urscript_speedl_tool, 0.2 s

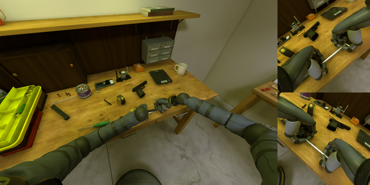R 142 620 413, -21 97 -16, -61 0 79, 0, tips 19 37 104, 19 55 107, 7 44 70, -10 40 62, -21 39 56. L 57 617 376, 24 97 4, 15 0 -99, 0, tips 18 -36 107, 18 -58 109, 7 -43 73, -10 -40 66, -21 -39 60. Head 3 46. Camera 614, 0 72 69, 100 0 0

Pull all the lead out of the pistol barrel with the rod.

speedl(in_tool([-0.068, -0.019, -0.015, -0.02, 0.01, 0.05]), a=5) # right
rq_move(255) # right
set_thumb([0.000, 0.000, 0.000]) # right
set_index([0.000, 0.000, 0.000]) # right
set_middle([0.000, 0.000, -0.009]) # right
set_ring([0.000, 0.000, -0.009]) # right
set_little([-0.004, 0.003, -0.004]) # right
speedl(in_tool([-0.009, -0.001, 0.009, 0.00, 0.00, 0.00]), a=5) # left
rq_move(254) # left
set_thumb([0.011, -0.041, -0.026]) # left
set_index([0.015, 0.062, -0.033]) # left
set_middle([0.000, 0.000, -0.019]) # left
set_ring([0.000, 0.000, -0.015]) # left
set_little([-0.001, 0.000, -0.015]) # left
set_head([0.00, 0.00])
